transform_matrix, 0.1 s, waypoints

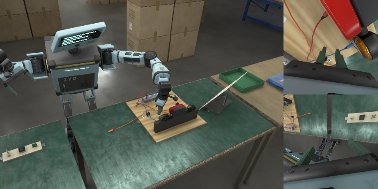R 418 -306 1165, 4 41 -91, 35 -86 -37, 110. L 560 486 894, -4 -4 -100, 71 -70 0, 29. Base. Camera 1623 -102 1897, -75 31 -58, 36 93 4
right matrix: 0.937 0.347 0.044 0.418 0.301 -0.863 0.405 -0.306 0.178 -0.367 -0.913 1.165; gripper: 0.110
left matrix: 0.700 0.713 -0.040 0.560 0.712 -0.701 -0.042 0.486 -0.058 0.001 -0.998 0.894; gripper: 0.029
base: 0.000 0.000 0.000

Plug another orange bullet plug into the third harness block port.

right matrix: 0.938 0.344 0.043 0.418 0.299 -0.866 0.401 -0.306 0.175 -0.363 -0.915 1.165
left matrix: 0.615 0.783 -0.089 0.559 0.775 -0.622 -0.110 0.451 -0.141 -0.001 -0.990 0.893
